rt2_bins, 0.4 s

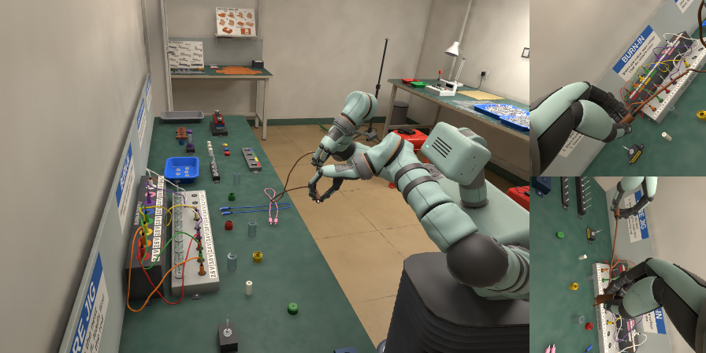R 558 -121 317, 28 -22 -93, 69 73 4, 4, tips 13 30 104, 22 46 106, 6 47 105. L 594 66 313, 33 -5 -94, -94 8 -33, 7, tips 13 -30 104, 21 -50 105, 6 -49 105. Base. Camera 788 826 747, -7 -89 -45, -100 5 5

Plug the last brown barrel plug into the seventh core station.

0 94 95 141 105 112 164 255 128 128 128 128 128 128 128 128 128 101 162 151 128 125 124 255 128 128 128 128 128 128 128 128 128 128 128 128
